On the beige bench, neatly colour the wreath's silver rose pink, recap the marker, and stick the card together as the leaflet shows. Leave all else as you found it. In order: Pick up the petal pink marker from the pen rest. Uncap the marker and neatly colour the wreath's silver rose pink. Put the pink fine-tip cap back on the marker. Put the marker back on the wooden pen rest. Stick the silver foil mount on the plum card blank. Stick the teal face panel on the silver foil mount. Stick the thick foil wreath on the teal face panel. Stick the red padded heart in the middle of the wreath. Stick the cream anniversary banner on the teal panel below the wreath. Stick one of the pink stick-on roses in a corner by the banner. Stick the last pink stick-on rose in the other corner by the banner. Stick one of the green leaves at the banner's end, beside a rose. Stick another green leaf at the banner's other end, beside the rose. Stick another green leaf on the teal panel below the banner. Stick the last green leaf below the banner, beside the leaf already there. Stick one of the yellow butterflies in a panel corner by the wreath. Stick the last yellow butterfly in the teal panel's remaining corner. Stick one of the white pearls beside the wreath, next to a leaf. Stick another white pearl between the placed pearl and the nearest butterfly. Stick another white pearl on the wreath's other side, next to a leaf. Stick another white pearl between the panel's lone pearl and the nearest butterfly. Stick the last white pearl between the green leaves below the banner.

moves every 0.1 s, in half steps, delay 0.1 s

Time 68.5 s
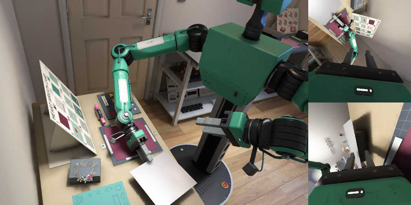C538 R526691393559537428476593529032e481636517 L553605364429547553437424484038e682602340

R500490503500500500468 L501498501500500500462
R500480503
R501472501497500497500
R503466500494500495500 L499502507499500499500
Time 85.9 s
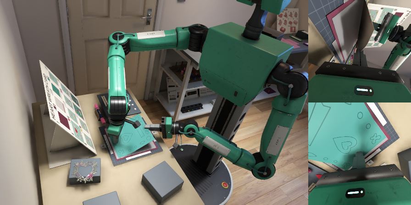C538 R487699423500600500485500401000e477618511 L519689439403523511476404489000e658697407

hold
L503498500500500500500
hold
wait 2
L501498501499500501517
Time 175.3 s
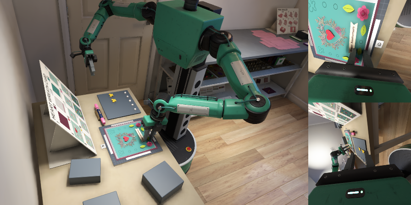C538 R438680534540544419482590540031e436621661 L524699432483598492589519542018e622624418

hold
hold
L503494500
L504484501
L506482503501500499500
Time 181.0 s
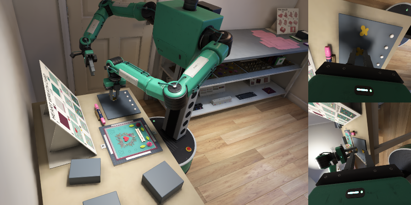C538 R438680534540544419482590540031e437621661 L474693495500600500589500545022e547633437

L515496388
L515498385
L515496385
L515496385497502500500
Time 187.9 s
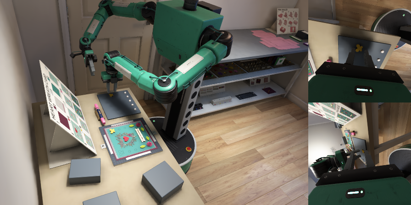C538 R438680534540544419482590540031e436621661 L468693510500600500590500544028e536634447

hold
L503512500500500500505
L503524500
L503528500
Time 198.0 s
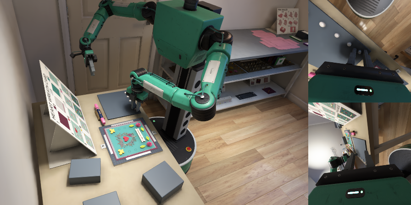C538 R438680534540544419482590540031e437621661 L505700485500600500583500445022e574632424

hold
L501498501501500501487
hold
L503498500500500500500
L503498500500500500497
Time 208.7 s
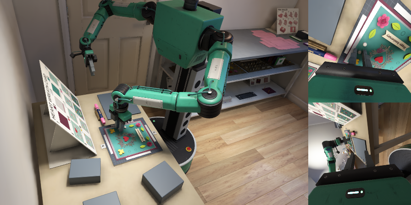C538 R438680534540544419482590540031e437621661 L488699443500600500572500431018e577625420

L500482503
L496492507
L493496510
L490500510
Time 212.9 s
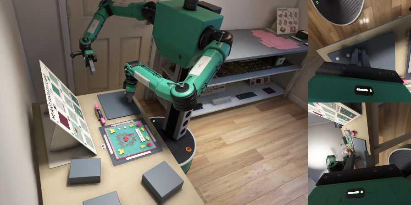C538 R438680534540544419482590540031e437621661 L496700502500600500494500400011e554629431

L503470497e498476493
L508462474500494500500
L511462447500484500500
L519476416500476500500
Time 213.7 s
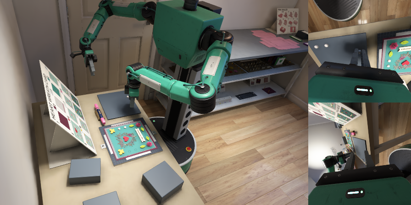C538 R438680534540544419482590540031e437621661 L500691478500600500517500401011e572621421

L520498382500466500500
L522498383500468500500
L522498380500468500500
L522498383499468501500e552484491
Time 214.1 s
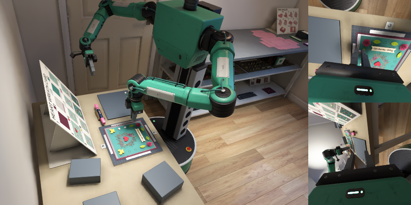C538 R438680534540544419482590540031e437621661 L504691452500600501542501409011e589619417

L522498383497466500500
L522498383499466499500
L521500393500470500500
L516510419500478500500
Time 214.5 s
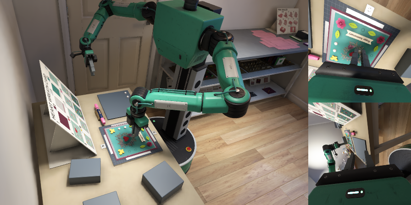C538 R438680534540544419482590540031e437621661 L509691426500600501563500423011e599617415

L511518450499486501500
L505514477
hold
hold
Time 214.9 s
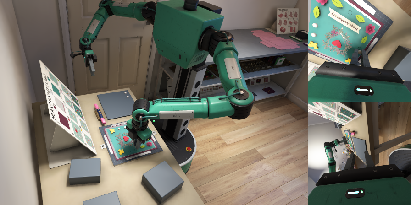C538 R438680534540544419482590540031e437621661 L511694413499600501572501431011e602618415

hold
L502512504
L502524504
L502524504
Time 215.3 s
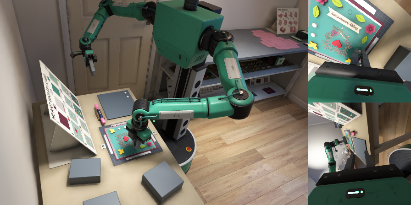C538 R438680534540544419482590540031e437621661 L511695414499600500572501431011e602618415

L501514501
L501506501
hold
hold
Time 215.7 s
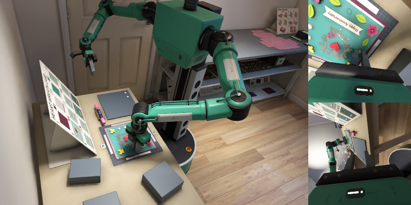C538 R438680534540544419482590540031e437621661 L511699414499600500572500430011e602620416

L503500500500500500507
hold
hold
hold
L501492501
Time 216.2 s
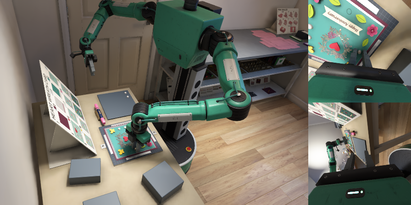C538 R438680534540544419482590540031e437621661 L511699414499600500572500430018e601620416

L501480501
L501476501
L499486504
L495494509
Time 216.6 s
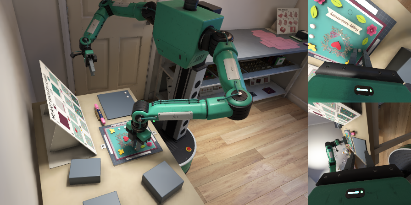C538 R438680534540544419482590540031e437621661 L511696414499600500572500431018e602619415

L489498512
L490500510e480498501
L496504507e486498500
L500506503
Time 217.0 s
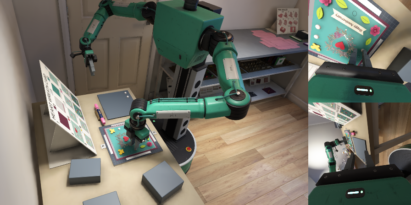C538 R438680534540544419482590540031e437621661 L509696416500600500572500430018e600619415

L501508501
L501506501
L501506501
hold
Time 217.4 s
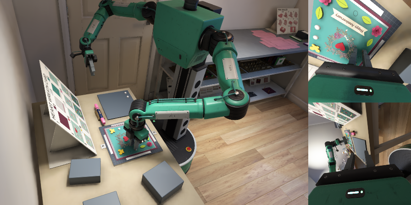C538 R438680534540544419482590540031e437621661 L508698416500600500572500430018e599619416

hold
L503488500
L502474507
L497468535500508500500
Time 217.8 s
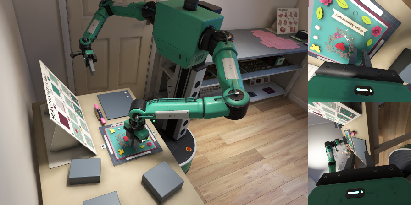C538 R438680534540544419482590540031e437621661 L508696416500600500572500431018e599619416

L491472571500518500500
L483484600500526500500
L482494615500530500500e455502504
L481498622501532499500e448504506
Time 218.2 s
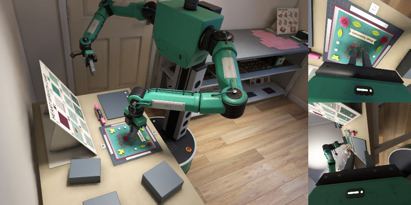C538 R438680534540544419482590540031e437621661 L505692434500600500561500420018e596618416

L481496622500532500500e442508509
L483498624500532500500e432510513
L483498624500532500500e426510518
L481496622503532500500
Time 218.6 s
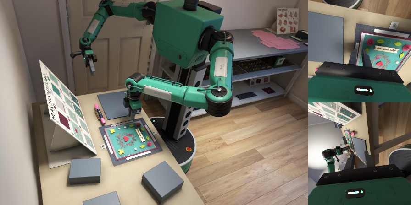C538 R438680534540544419482590540031e437621661 L501692461500600499539500408018e584619417

L481498622503532500500
L481498622500532500500
L481498622500532500500
L481498622500532500500
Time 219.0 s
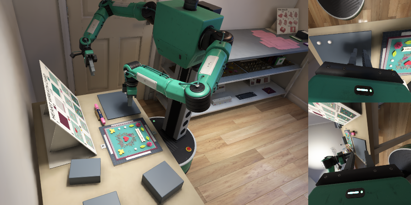C538 R438680534540544419482590540031e437621661 L496691488500600500515500401018e565622424

L484498617501530501500
L490506587501522501500
L495514555500514500500
L498510526500508500500
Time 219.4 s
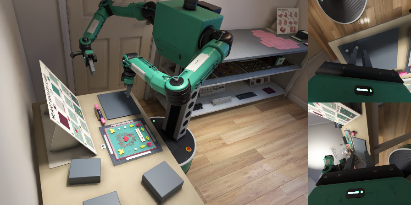C538 R438680534540544419482590540031e436621661 L492692510500600500496500400018e547625435

hold
L503498500501500501500
hold
L503500500500500500505
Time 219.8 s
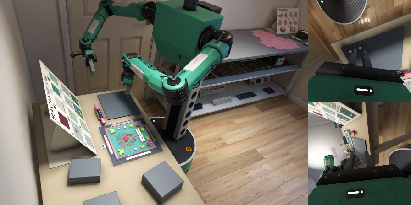C538 R438680534540544419482590540031e436621661 L492693512500600500493500400018e545626437

L501512499
L501524496
L503528497
L503524497
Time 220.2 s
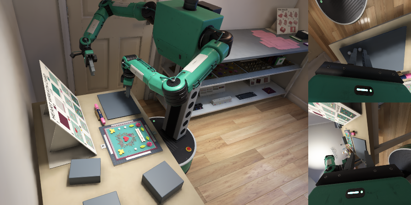C538 R438680534540544419482590540031e437621661 L492697512500600500493500400023e545628437

L503512500
L503502500
hold
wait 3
L503498500501500501487
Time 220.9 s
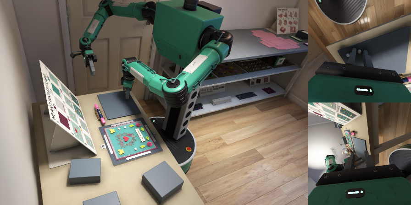C538 R438680534540544419482590540031e436621661 L492700511500600500493500400023e546630437

hold
hold
L503500500500500500497
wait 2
L503492500
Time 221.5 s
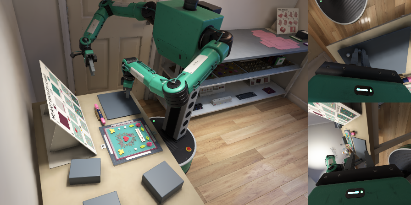C538 R438680534540544419482590540031e436621661 L492700511500600501493501400010e546630437

L503478500
L504464487500498500500
L506460464500492500500
L511468433500484500500
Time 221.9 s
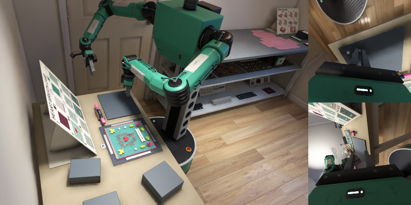C538 R438680534540544419482590540031e436621661 L492694509500600500495500400010e546628436

L516484405500476500500e562474454
L518496388500472500500e574478454
L516498383500470500500e581488458
L516498383500470500500
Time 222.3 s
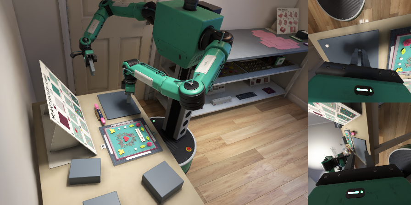C538 R438680534540544419482590540031e436621661 L495691488500600501513501401010e560622426

L516498383500472500500
L516498383500472500500
L516498383499470499500
L516498383497470500500
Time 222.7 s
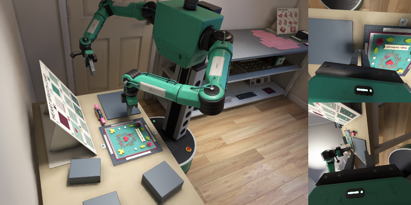C538 R438680534540544419482590540031e437621661 L498691462500600501535501406010e577620419

L516498383499472501500
L518498382500472500500e545488490
L516498383500470500500e534490493
L515498385499470501500e530492495
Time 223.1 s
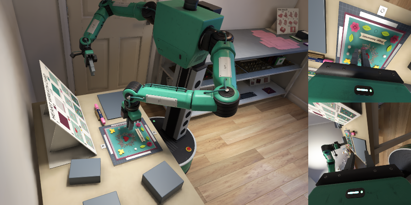C538 R438680534540544419482590540031e437621661 L501691435500600501555501417010e590618416

L516498386497472500500
L514504406499478499500
L511516436500484500500
L507518466
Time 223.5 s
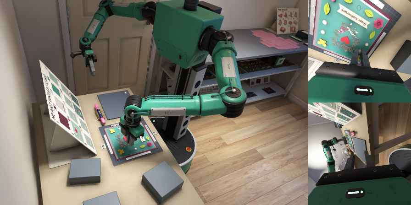C538 R438680534540544419482590540031e437621661 L504692413500600501570501429010e595617416

L504508487499496501500
hold
hold
L500510503
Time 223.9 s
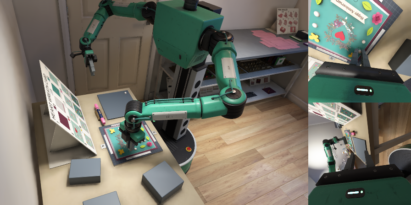C538 R438680534540544419482590540031e437621661 L504694410500600501572501431010e596618416

L500524503
L503524503
L503514500
L501506501
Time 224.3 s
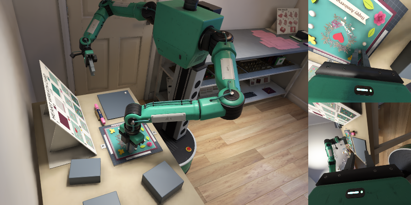C538 R438680534540544419482590540031e437621661 L504698411500600500572501431010e595620416

hold
hold
hold
L501500501500500500507
hold
